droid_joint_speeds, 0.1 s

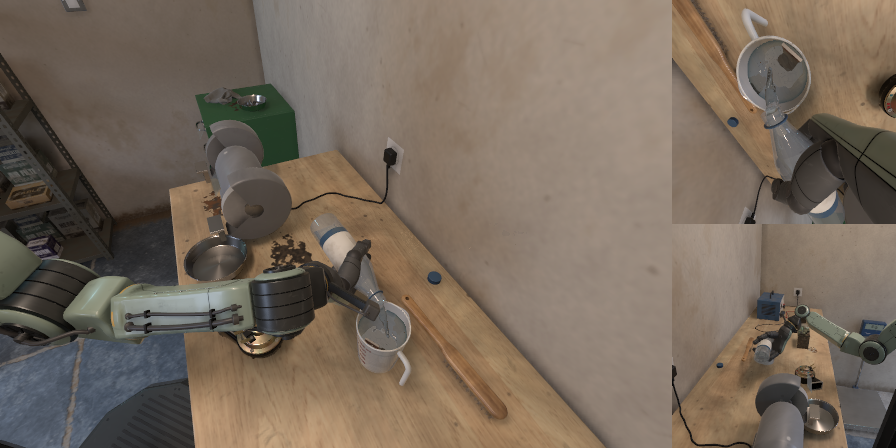R joints 75 24 82 47 -85 124, 441 -565 1055, 98 -18 -4, -2 12 -99, 17, tips 18 36 146, 27 71 148, 6 72 149, -16 87 145. Torso joints 776. Camera 50 -651 1513, 68 25 -69, 35 -94 0

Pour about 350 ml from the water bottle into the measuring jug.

[0.00, 0.00, -0.01, 0.00, 0.00, 0.00, 0.98, 0.000, 0.000, 0.000, 0.000, 0.000, 0.000, 0.000, 0.000, 0.000, 0.000, 0.000, 0.000, 0.000]
